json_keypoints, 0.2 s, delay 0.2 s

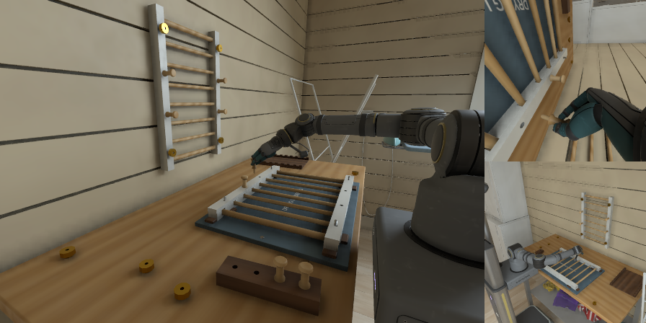R 547 -262 102, 70 -14 -71, 28 96 8, 2, tips 13 28 105, 13 48 106, 5 37 55. Base. Camera 216 474 309, 45 -86 -24, -89 -46 0
{"arm": {"points": [463.5, -245.6, 186.7, 543.9, -272.6, 101.1, 549.9, -251.8, 102.9], "thumb": [12.8, 28.2, 104.5], "index": [13.2, 48.3, 105.9], "middle": [5.3, 36.8, 54.8]}, "base": [0.0, 0.0, 0.000]}

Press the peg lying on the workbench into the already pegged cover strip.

{"arm": {"points": [440.9, -282.5, 165.3, 533.3, -295.4, 89.1, 535.2, -275.5, 90.7], "thumb": [13.7, 35.7, 102.5], "index": [14.3, 41.1, 103.5], "middle": [5.3, 36.7, 54.6]}}
